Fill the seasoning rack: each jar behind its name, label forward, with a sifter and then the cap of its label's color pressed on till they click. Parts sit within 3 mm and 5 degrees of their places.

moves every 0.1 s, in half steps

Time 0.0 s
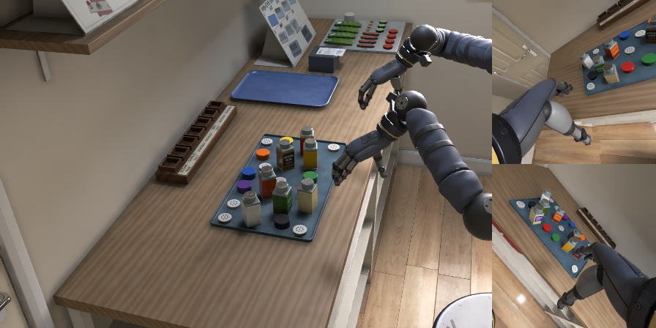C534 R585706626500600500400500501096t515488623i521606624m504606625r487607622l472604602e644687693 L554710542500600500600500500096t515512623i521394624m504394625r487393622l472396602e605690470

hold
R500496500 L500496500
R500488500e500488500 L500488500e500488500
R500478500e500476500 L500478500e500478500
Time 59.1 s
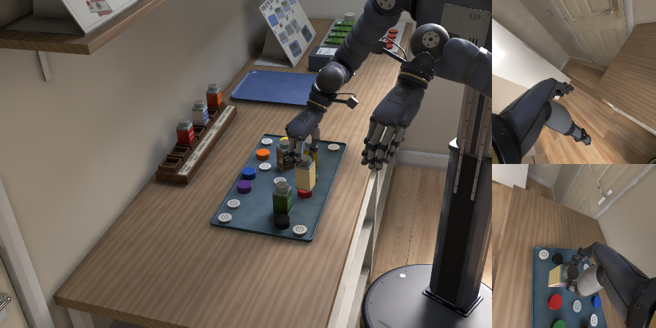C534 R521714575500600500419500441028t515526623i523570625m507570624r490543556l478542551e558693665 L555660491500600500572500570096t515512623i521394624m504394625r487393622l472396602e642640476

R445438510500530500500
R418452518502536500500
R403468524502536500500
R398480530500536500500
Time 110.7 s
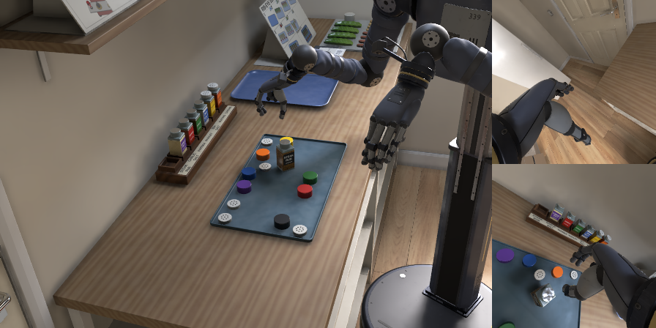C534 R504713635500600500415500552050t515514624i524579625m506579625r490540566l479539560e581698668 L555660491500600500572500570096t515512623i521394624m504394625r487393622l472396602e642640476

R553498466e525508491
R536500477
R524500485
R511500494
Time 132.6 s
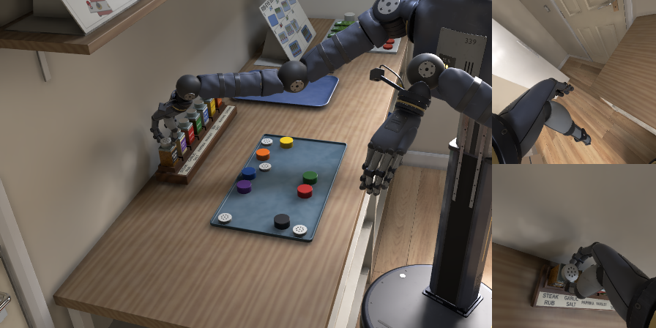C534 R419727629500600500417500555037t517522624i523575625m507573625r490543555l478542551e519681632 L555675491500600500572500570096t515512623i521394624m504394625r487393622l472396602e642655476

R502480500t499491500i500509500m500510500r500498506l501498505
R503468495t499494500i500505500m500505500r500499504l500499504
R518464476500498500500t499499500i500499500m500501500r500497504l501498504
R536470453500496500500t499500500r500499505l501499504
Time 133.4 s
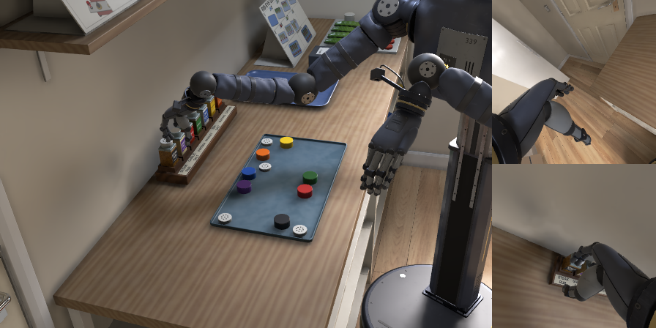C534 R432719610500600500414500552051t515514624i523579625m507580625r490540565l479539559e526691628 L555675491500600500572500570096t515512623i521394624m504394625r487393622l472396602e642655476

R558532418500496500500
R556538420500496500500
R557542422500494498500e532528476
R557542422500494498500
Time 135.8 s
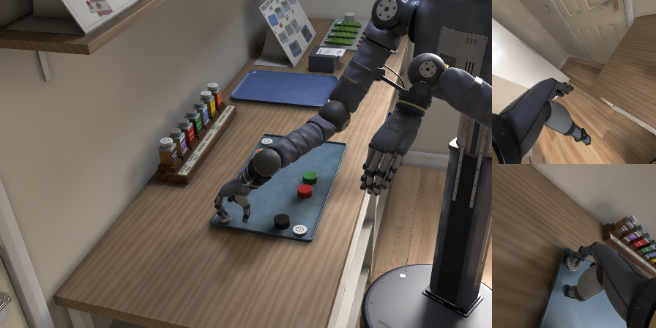C534 R471754563500600500410500544050t515514624i523579625m507579625r490540566l479539559e546707613 L555675491500600500572500570096t515512623i521394624m504394625r487393622l472396602e642655476

R509504506
R518504511m499500501
R523504516
R525504516i500500501
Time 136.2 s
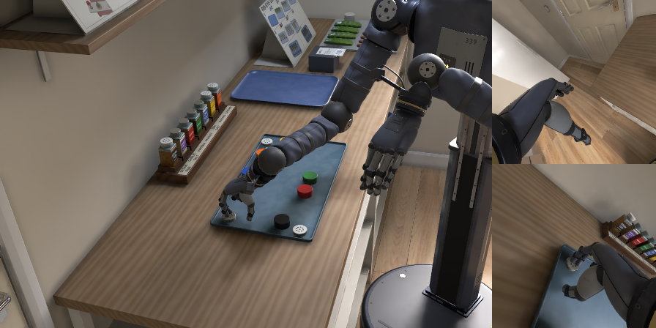C534 R474754565500600500410500544050t515514624i524579625m506579625r490540566l479539559e549709616 L555675491500600500572500570096t515512623i521394624m504394625r487393622l472396602e642655476

R521504512
R514504510
R507498507i500500499
R501488504
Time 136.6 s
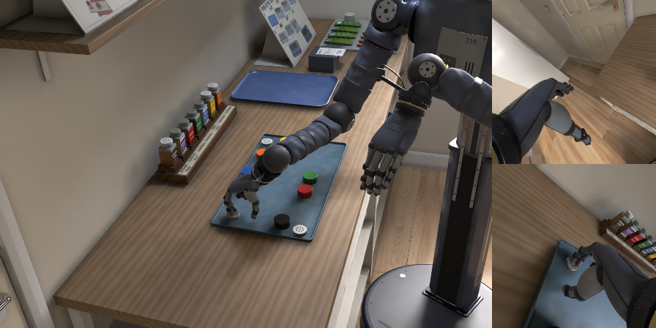C534 R477753566500600500410500544050t515514624i524579625m506579626r490540566l479539559e551710618 L555675491500600500572500570096t515512623i521394624m504394625r487393622l472396602e642655476

R479472508
R462462515e480486494
R463468517
R474478513
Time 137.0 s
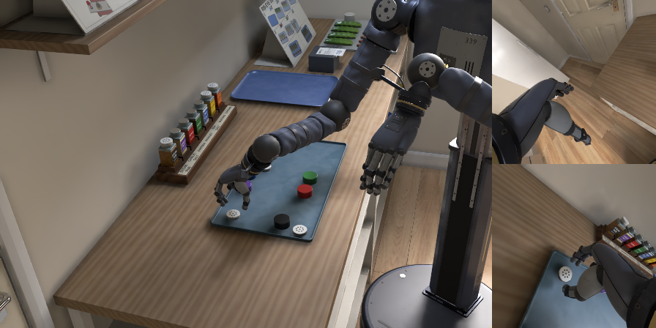C534 R470747569500600500410500544051t515514624i524580625m506579626r490540566l479539559e548708617 L555675491500600500572500570096t515512623i521394624m504394625r487393622l472396602e642655476

R487488507
hold
R500500500
hold
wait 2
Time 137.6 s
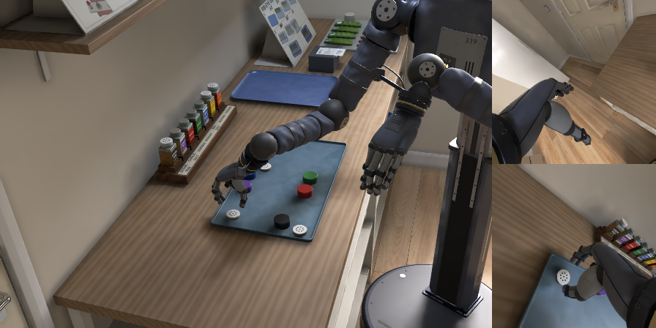C534 R469746569500600500410500544051t515514624i524580625m506579626r490540566l479539559e546708618 L555675491500600500572500570096t515512623i521394624m504394625r487393622l472396602e642655476

R500522502
R503542504
R503546504
R500538502t500503500i500497500m500497499
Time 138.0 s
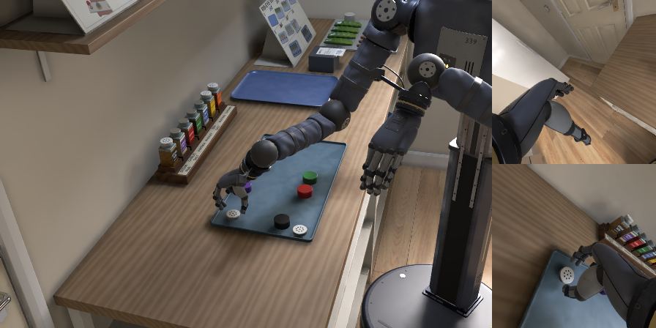C534 R469752570501600500410500544051t515514624i524580625m506579626r490540566l479539559e548708618 L555675491500600500572500570096t515512623i521394624m504394625r487393622l472396602e642655476

R500526500t501511499i500495500m500494498r500500499l500500499
R500514500t500503501i500498501m500498500r499500500l500501500
R500506500t501512499i499494500m500494499r500500499l500501499
Rt499497500i500501500m500501501r500500501l500500501
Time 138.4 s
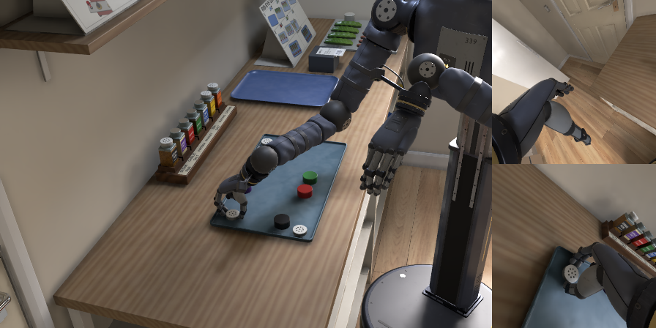C534 R469757570500600500410500544040t516521624i523576625m506575625r490540565l479539559e548709617 L555675491500600500572500570096t515512623i521394624m504394625r487393622l472396602e642655476

Rt499502500i500496500m500497500
Rt499497500i501489500m500501500
Rt501516497i500492499m500493498r500501499l500500499
Rt503533489i498485496m500485495r500500497l501500497
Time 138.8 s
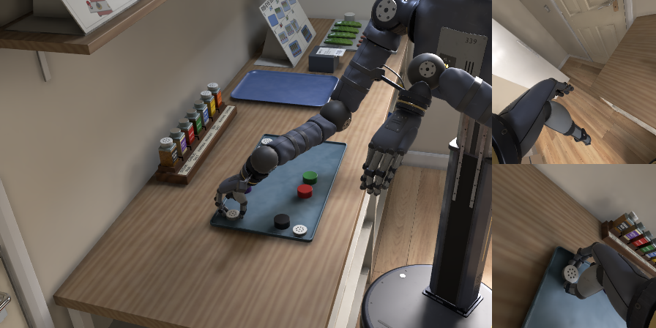C534 R469756570500600500410500544035t515521624i524570626m506573624r490540566l478539560e548709617 L555675491500600500572500570096t515512623i521394624m504394625r487393622l472396602e642655476

R502500500t506546479i497481493m500479492
R500490502t506543481i497479493r500500497l501501497
R500478502t506542480i497476492m499478492r500500497l501501497
R500466500r500500497
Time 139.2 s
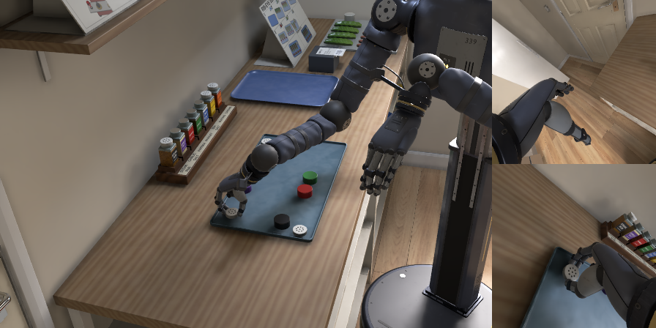C534 R469754570500600500410500544030t515526624i524571625m506571624r490540562l479540556e548709618 L555675491500600500572500570096t515512623i521394624m504394625r487393622l472396602e642655476

R500460500r500500497l500500498
R500462500
R500470500t505542480r500501497l500500498
R500482500
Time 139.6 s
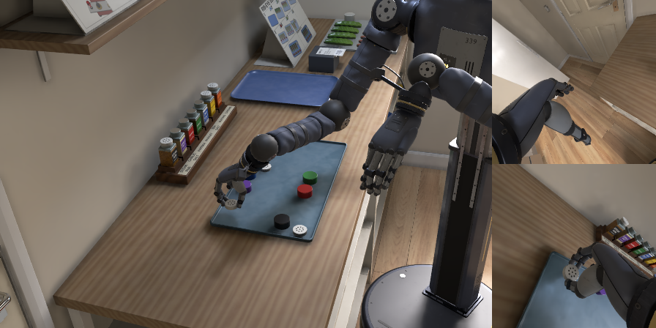C534 R469747570500600500410500544030t515526624i524571625m504570624r490540559l479540554e547708618 L555675491500600500572500570096t515512623i521394624m504394625r487393622l472396602e642655476

hold
Rr499501498l500501499
hold
R498498502
R490490514m501479491r500502499l500501499
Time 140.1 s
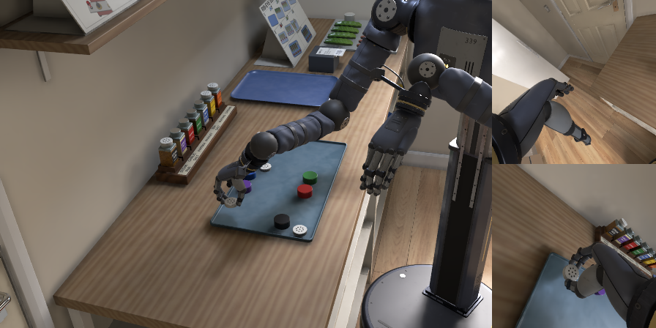C534 R469746571500600500410500544030t515526624i524571625m504570624r490542556l478541552e547708618 L555675491500600500572500570096t515512623i521394624m504394625r487393622l472396602e642655476

R483480528500502500500
R474470544500508500500
R464462560500512500500
R456454571500516500500
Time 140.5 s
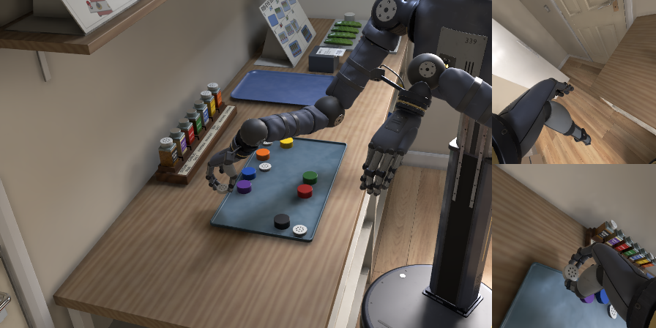C534 R462739581500600500413500550030t515526624i524571625m506571624r490543556l478542551e544707622 L555675491500600500572500570096t515512623i521394624m504394625r487393622l472396602e642655476

R452448578500520500500e465480529
R450448583500520500500e463476529
R449450585500520500500e464472527
R449452585500520500500
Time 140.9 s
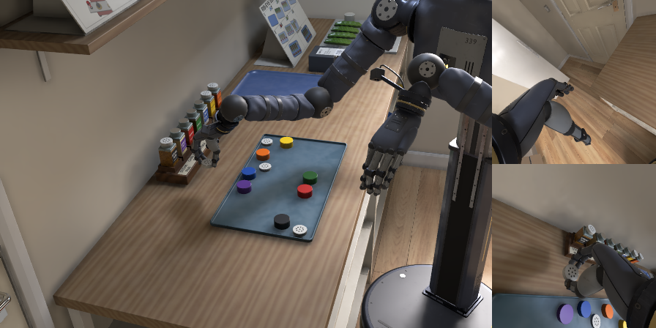C534 R451728599500600500422500563030t515526624i524571625m506570624r490543556l478542551e536702628 L555675491500600500572500570096t515512623i521394624m504394625r487393622l472396602e642655476

R449452585500520500500
R447454585502520500500
R445458586502520502500
R446472590500520502500
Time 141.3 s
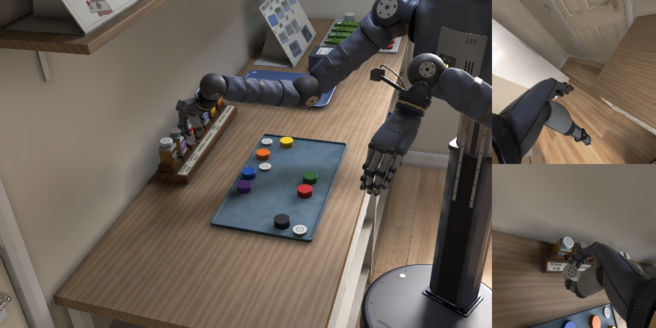C534 R440718618500600500433500574030t515526624i524571625m506570624r490543556l478542551e528694632 L555675491500600500572500570096t515512623i521394624m504394625r487393622l472396602e642655476

R446486592500520500500
R448500589500516500500
R450510581500512502500
R458512567
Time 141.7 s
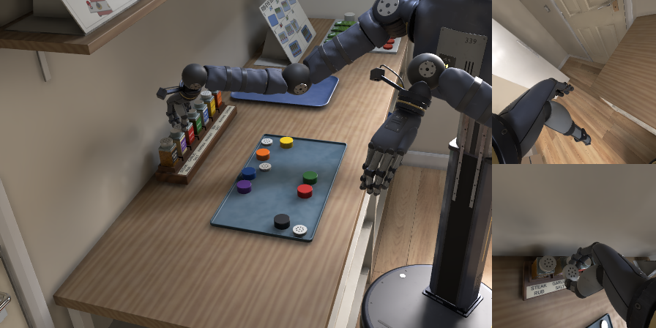C534 R428719637500600499441501581030t515526624i524571625m506570624r490543556l478542551e522685636 L555675491500600500572500570096t515512623i521394624m504394625r487393622l472396602e642655476

R467510553
R478510537
R488508523
R494504509
